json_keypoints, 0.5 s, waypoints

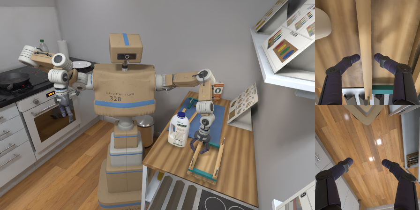R 294 -312 257, 1 0 -100, 80 61 0, 62, tips 0 -40 146, 0 39 147. L 408 430 64, -3 -3 -100, 56 82 -4, 30, tips 0 23 145, 0 -24 146. Base. Camera 1167 -1 837, -85 17 -50, 16 98 7
{"right": {"points": [293.3, -311.6, 376.8, 261.3, -336.7, 256.7, 326.6, -287.1, 256.9], "thumb": [0.0, -39.6, 146.3], "index": [0.0, 39.0, 146.8]}, "left": {"points": [411.6, 433.6, 183.6, 422.6, 450.6, 62.8, 394.4, 409.5, 64.7], "thumb": [0.0, 22.6, 145.4], "index": [0.0, -23.9, 146.3]}, "base": [0.0, 0.0, 0.000]}

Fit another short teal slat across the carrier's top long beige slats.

{"right": {"points": [293.4, -311.7, 376.8, 261.3, -336.8, 256.7, 326.6, -287.1, 257.0], "thumb": [0.0, -39.5, 146.3], "index": [0.0, 38.7, 146.7]}, "left": {"points": [404.0, 438.6, 236.6, 415.8, 456.9, 115.7, 385.9, 413.2, 117.7], "thumb": [0.0, 24.9, 145.6], "index": [0.0, -24.6, 146.5]}}
